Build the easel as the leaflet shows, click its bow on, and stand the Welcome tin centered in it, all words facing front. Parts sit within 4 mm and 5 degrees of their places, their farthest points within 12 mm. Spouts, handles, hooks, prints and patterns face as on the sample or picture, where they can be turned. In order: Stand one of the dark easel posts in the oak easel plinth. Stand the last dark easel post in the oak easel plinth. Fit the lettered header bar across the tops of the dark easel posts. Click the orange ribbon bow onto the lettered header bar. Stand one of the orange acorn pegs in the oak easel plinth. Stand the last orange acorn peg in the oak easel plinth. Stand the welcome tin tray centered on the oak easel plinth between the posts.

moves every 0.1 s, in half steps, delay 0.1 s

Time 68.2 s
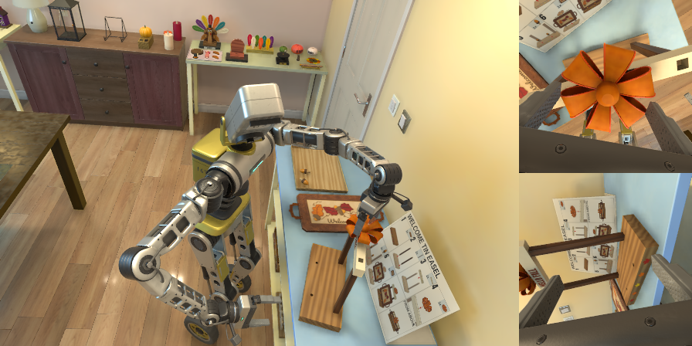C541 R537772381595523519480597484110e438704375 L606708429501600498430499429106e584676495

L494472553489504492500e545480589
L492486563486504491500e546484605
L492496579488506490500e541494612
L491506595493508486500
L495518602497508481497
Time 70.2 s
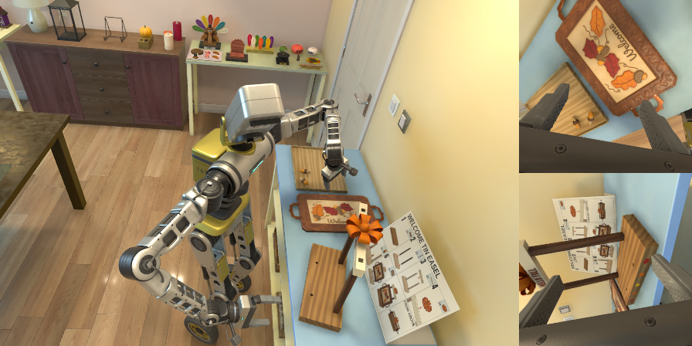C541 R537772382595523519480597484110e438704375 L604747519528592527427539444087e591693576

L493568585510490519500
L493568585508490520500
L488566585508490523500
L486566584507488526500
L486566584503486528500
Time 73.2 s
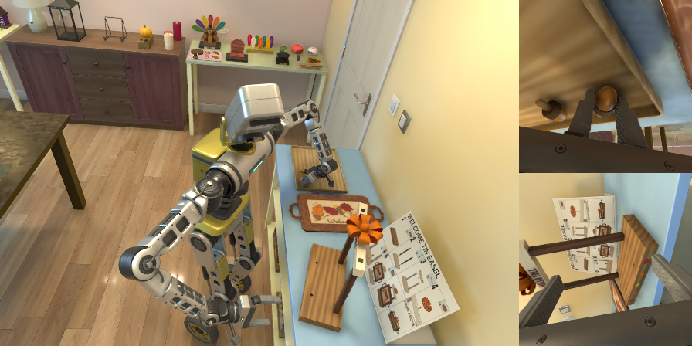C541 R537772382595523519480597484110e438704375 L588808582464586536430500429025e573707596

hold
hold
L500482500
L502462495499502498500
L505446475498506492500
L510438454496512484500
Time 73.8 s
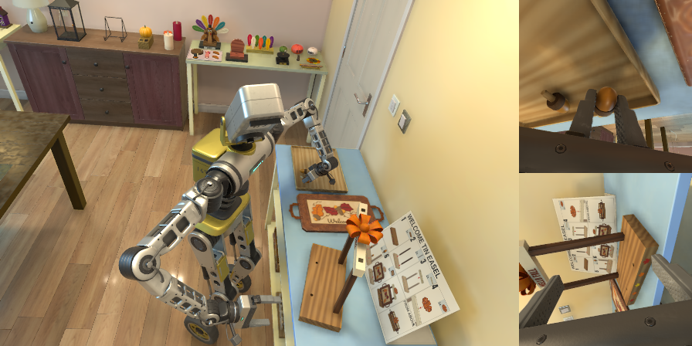C541 R537772382595523519480597484110e438704375 L588800580467587536428502431024e569705599

L515438433493516479500
L519444420491518475500
L521450410488520473500
L518456405486522473500
L515462399483522477500
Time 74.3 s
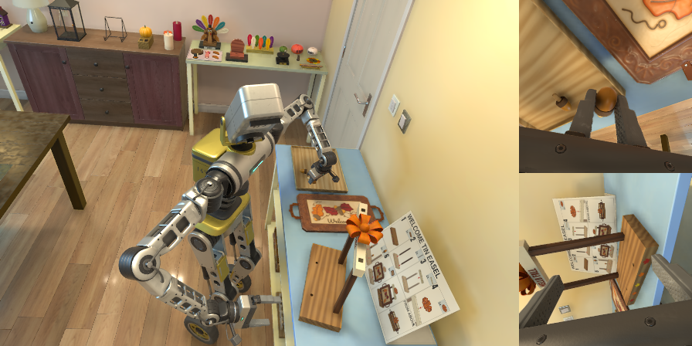C541 R537772382595523519480597484110e438704375 L593785558495595531419514444024e568703600

L513470396482524482500
L509478393478524484500e544500468
L506484391477524487500e548496461
L502488388477524490500e550496458
L499496386474524493500
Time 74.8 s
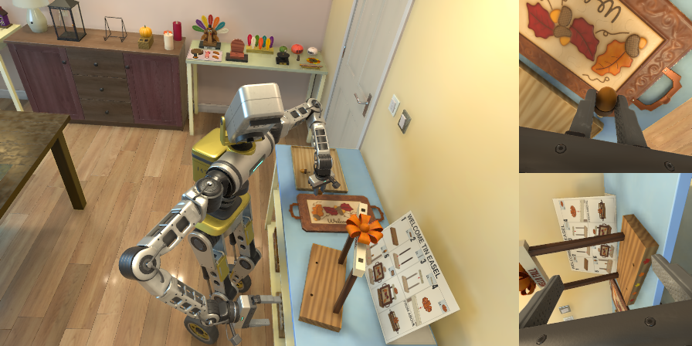C541 R537772382595523519480597484110e438704375 L595779528514598511410517460024e580703591

L494500386472522494500
L491502387471522497500
L487504389470522500500
L484508388469520501500
L483508389467520502500e528516447
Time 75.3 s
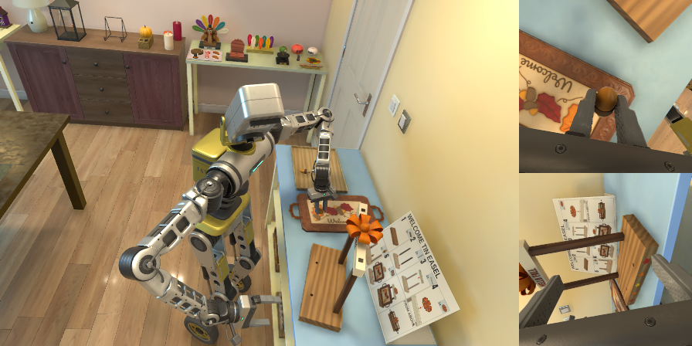C541 R537772382595523519480597484110e438704375 L593780500516597484404512474024e589705579

L480506389468520503500
L480504389468518503500
L476506390466516504500
L474504391466514504500
L474500391466514504500e512532442
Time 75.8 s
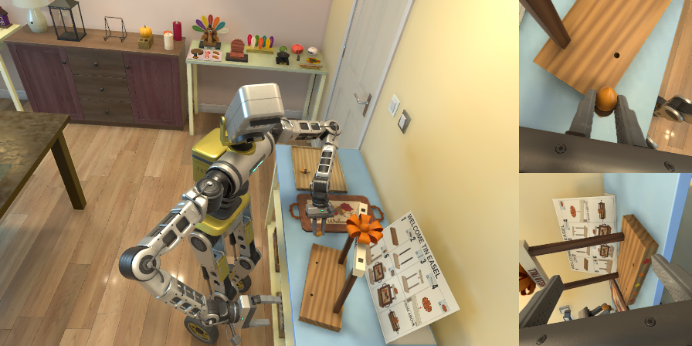C541 R537772382595523519480597484110e438704375 L586782467507587451401502490024e597714562

L475498389466514504500e510532443
L478498390466512504500e504540444
L481498390463510503500e497548443
L483496391462508502500e491552444
L488498391464508501500
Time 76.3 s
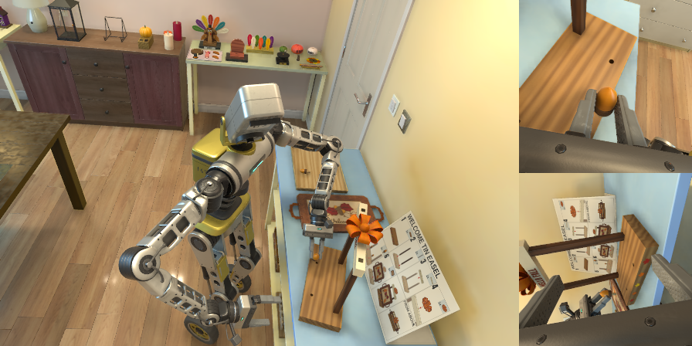C541 R537772382595523519480597484110e438704375 L579781436497567425400497502024e598725545

L492502394465508498500
L496516407470506498500
L499530426474504498500e465564455
L502538456484502499500e468554474
L503536485493500499500e475540491
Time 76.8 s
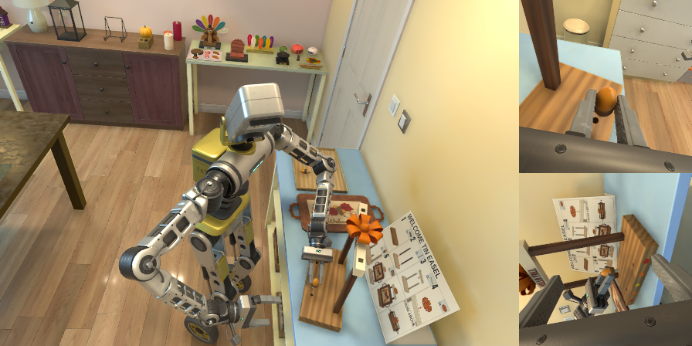C541 R537772381595523519480597484110e438704375 L577785414492546412400499508024e591740531

L506524499e487520500
Le496506500
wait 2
L500500500
L500502500
L498514501
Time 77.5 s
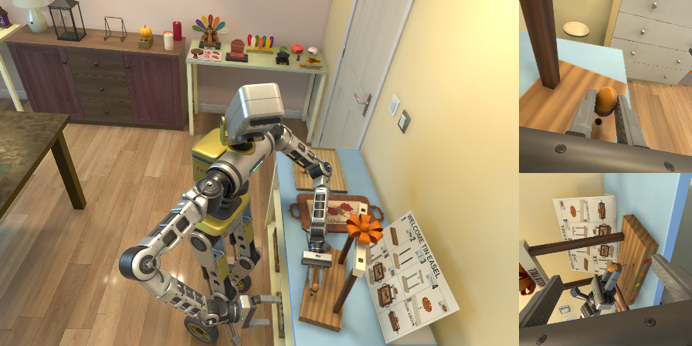C541 R537772382595523519480597484110e438704375 L578788414493545411400500508024e589742531

L499528503
L501532502
L501528502
L501526502
L501524502
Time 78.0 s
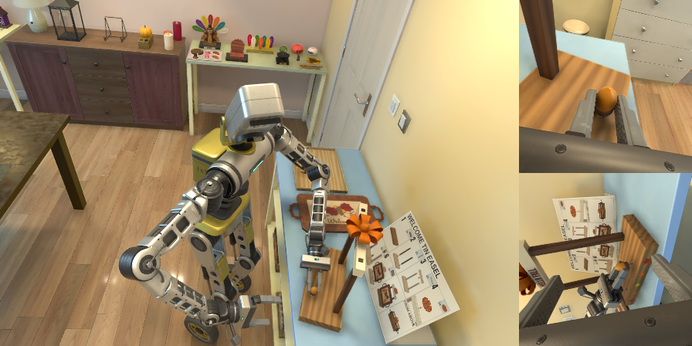C541 R537771382595523519480597484110e438704375 L578795414493544411400500508024e587745530

L501520502
hold
hold
hold
L501520502
L501530502
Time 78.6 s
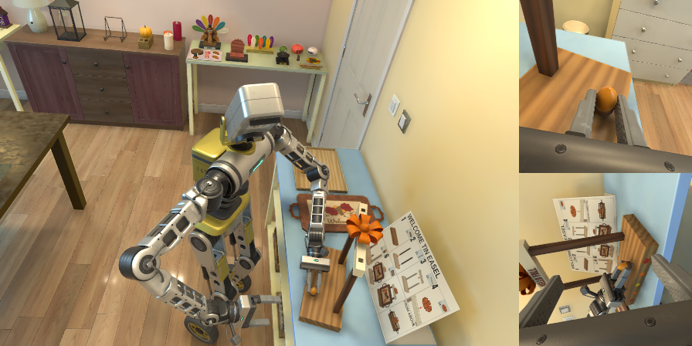C541 R537772382595523519480597484110e438704375 L578796414493544410400500508024e586746530

L499534503
L499530503
L499528503
hold
hold
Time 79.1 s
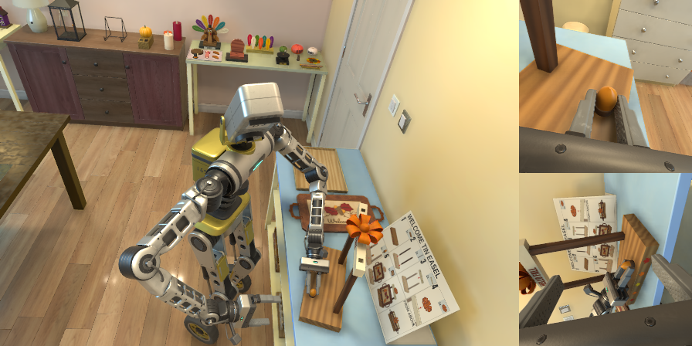C541 R537771382595523519480597484110e439703375 L578798414493543410400500508024e585747530

L501520502
L501512502
L501504502
L501498502
L501496502
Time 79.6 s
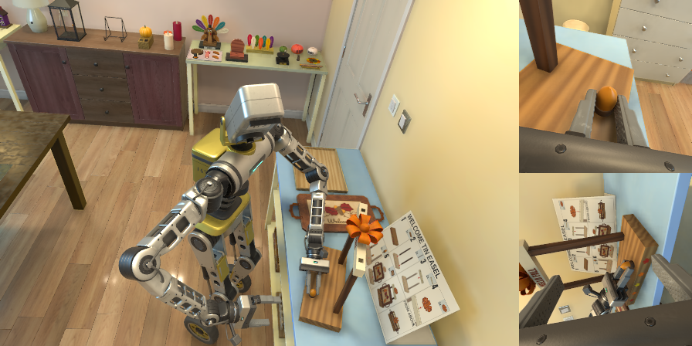C541 R537772381595523519480597484110e438704375 L578798414493545411400500508024e586747530

hold
hold
L500500500
L500504500500500500516
hold
hold
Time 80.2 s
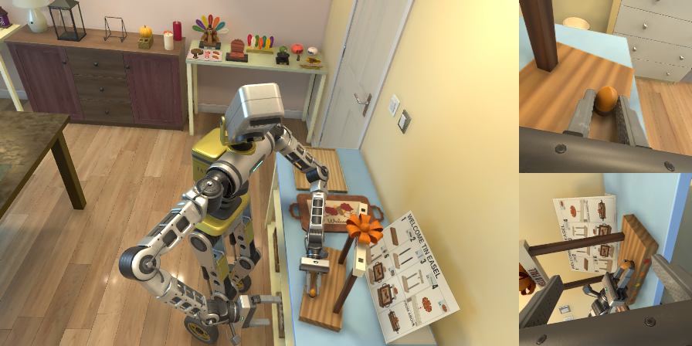C541 R537771382595523519480597484110e438704375 L578799414493545411400500508040e586746529

hold
L501498502
L501484506
L503464514
L504448534496494505500
L509442556494488510500
